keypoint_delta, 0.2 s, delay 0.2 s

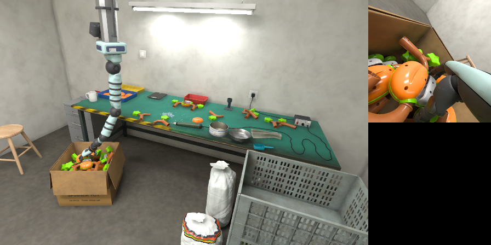R -834 1174 1525, -7 97 24, -97 -1 -26, 93, tips 15 -6 124, 26 103 125, 5 100 125, -11 40 66, -27 38 59. Base. Camera 1544, 2 44 90, 100 -5 0

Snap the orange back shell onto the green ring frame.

R489448482500487526510498528t500499500i500497501m500500500r500500500l500500500 B500500500
